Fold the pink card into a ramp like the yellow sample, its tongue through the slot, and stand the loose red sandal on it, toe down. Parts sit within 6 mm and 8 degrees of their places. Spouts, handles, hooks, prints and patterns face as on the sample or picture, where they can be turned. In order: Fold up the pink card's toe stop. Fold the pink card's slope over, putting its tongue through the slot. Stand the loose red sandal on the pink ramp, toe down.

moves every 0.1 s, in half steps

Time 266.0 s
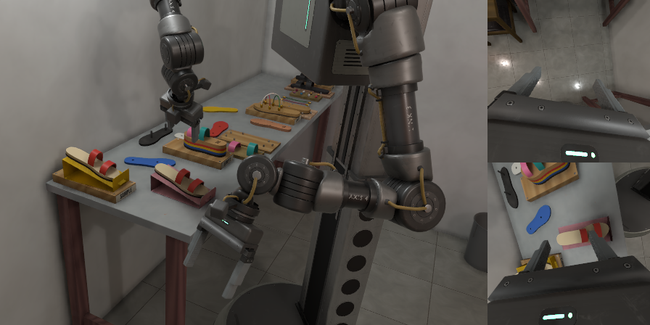C526 R469623541499589546587523457075e450518547 L499639408465586464428500570100e594604435

hold
hold
hold
hold
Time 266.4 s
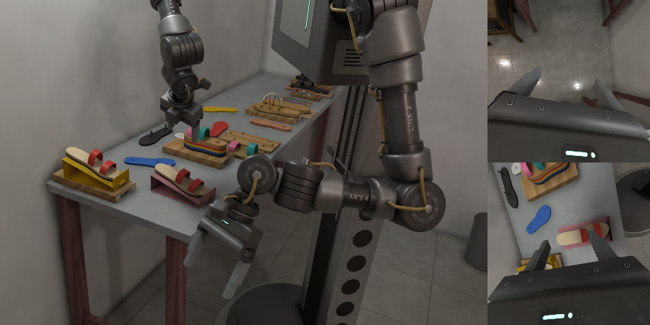C526 R469623541499589546587523457075e450518547 L499639408465586464428500570100e594604435

done
